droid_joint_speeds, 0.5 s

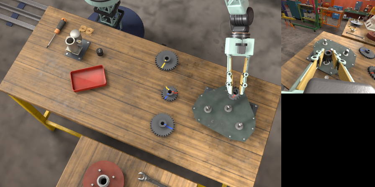R joints 13 61 90 79 -48 -34, 967 -464 130, 29 -81 -50, -94 -33 -1, 38. Torso joints 258. Camera 841 -1157 1604, -18 32 -93, 92 39 -5

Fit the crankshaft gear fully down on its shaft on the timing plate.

[-0.08, 0.15, 0.04, -0.31, -0.49, 0.35, 0.83, 0.000]
